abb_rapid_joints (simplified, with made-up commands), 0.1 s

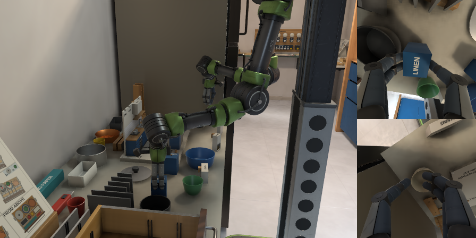R joints 26 -11 111 -40 -95 -98, 332 -420 151, 0 0 -100, 39 92 0, 23, tips 0 -21 146, 12 20 147, -12 20 147. L joints 32 7 79 37 -101 70, 451 378 78, 0 0 -100, 17 -99 0, 43, tips 0 30 145, 12 -30 147, -12 -30 147. Torso joints 838. Base. Camera 220 1334 640, 16 -93 -32, -99 -16 0
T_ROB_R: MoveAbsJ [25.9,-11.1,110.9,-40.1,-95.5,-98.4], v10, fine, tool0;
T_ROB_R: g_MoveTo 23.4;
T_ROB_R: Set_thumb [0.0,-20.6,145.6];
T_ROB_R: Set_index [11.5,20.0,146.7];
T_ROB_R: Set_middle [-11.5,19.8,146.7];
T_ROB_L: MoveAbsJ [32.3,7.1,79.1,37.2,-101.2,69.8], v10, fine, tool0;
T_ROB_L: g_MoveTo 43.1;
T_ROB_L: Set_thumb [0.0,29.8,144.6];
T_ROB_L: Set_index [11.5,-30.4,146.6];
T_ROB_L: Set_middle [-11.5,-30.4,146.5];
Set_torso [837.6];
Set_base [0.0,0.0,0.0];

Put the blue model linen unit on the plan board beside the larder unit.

T_ROB_R: g_MoveTo 23.8;
T_ROB_R: Set_thumb [0.0,-20.9,145.6];
T_ROB_R: Set_index [11.5,20.3,146.8];
T_ROB_R: Set_middle [-11.5,20.0,146.9];
T_ROB_L: MoveAbsJ [32.3,6.8,81.5,37.5,-102.9,71.2], v100, fine, tool0;
T_ROB_L: g_MoveTo 28.5;
T_ROB_L: Set_thumb [0.0,9.3,138.3];
T_ROB_L: Set_index [11.5,-12.6,141.7];
T_ROB_L: Set_middle [-11.5,-12.6,142.4];
Set_base [-0.1,-0.2,0.0];
